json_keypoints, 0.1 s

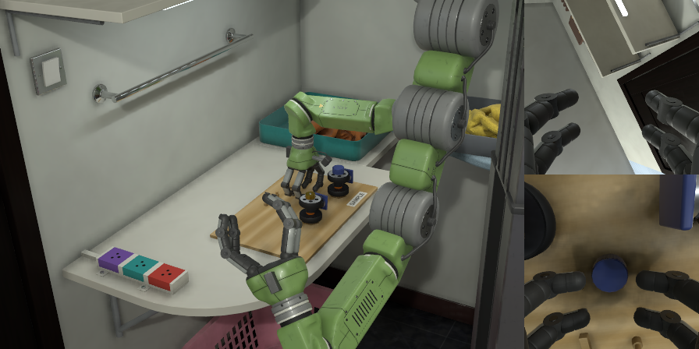R 394 -310 785, 0 0 -100, 50 87 0, 40, tips 19 -28 130, 18 28 131, -18 27 130, -18 -28 131. L 409 450 1154, 43 -53 73, 89 11 -45, 61, tips 19 39 147, 18 -39 147, -18 -39 147, -18 39 147. Base. Camera 233 1407 1697, 14 -89 -44, -99 -14 -4
{"right": {"points": [394.6, -310.4, 904.8, 379.1, -335.8, 784.8, 409.2, -283.9, 784.9], "thumb": [18.9, -28.1, 130.4], "index": [18.4, 27.8, 130.7], "middle": [-18.4, 27.1, 130.4], "ring": [-18.4, -27.6, 130.5]}, "left": {"points": [356.8, 513.5, 1066.1, 445.0, 454.6, 1135.4, 372.8, 445.6, 1171.8], "thumb": [18.8, 38.5, 146.6], "index": [18.4, -38.8, 146.7], "middle": [-18.4, -38.8, 146.7], "ring": [-18.4, 39.0, 146.6]}, "base": [0.0, 0.0, 0.000]}

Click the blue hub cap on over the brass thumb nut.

{"right": {"points": [394.6, -309.6, 893.5, 380.7, -331.5, 773.5, 406.4, -287.1, 773.4], "thumb": [18.9, -23.8, 130.5], "index": [18.4, 22.8, 130.7], "middle": [-18.4, 22.1, 130.3], "ring": [-18.4, -22.6, 130.5]}, "left": {"points": [357.0, 513.4, 1066.1, 445.3, 454.5, 1135.3, 372.7, 445.5, 1171.9], "thumb": [18.8, 38.7, 146.6], "index": [18.4, -38.6, 146.7], "middle": [-18.4, -39.4, 146.7], "ring": [-18.4, 39.5, 146.6]}, "base": [-0.1, 0.1, 0.000]}
